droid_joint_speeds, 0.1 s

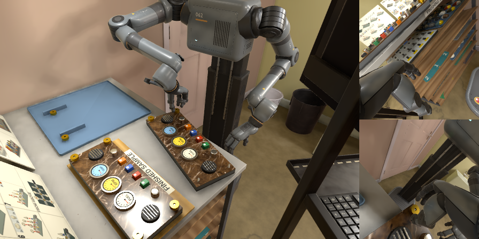R joints 69 41 -80 112 111 -87 -101, 347 -26 941, 0 1 -100, -100 -6 0, 35, tips 16 21 123, 26 73 125, 6 72 124, -13 40 67. L joints -52 17 -9 132 32 -47 -37, 252 251 782, 0 0 -100, -87 50 0, 80, tips 17 2 123, 28 -94 124, 6 -95 125, -17 -96 121. Torso joints 737. Base. Camera 1061 502 1533, -65 -46 -60, -59 81 1

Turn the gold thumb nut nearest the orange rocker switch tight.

[-0.08, -0.09, -0.07, -0.13, -0.11, 0.04, -0.07, 0.69, 0.000, 0.037, 0.000, -0.001, -0.050, 0.000, 0.000, -0.041, 0.000, 0.000, 0.000, 0.000, 0.00, 0.00, 0.00, 0.00, 0.00, 0.00, 0.00, 0.16, 0.000, 0.000, 0.000, 0.000, 0.000, 0.000, 0.000, 0.000, 0.000, 0.000, 0.000, 0.000, -0.001, 0.000, 0.000, 0.00]
